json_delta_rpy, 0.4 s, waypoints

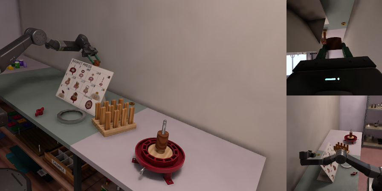R 799 -116 257, -4 -83 -56, 100 -5 0, 49. Base. Camera -212 -1302 643, 75 54 -38, 61 -78 11

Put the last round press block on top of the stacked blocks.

{"arm": {"position": {"x": -11.6, "y": -35.2, "z": 102.2}, "rotation": {"roll": -0.1, "pitch": -0.1, "yaw": 0.7}, "grip": 0.35}, "base": {"forward": 0.0, "left": -0.1, "turn_left": 0.0}}
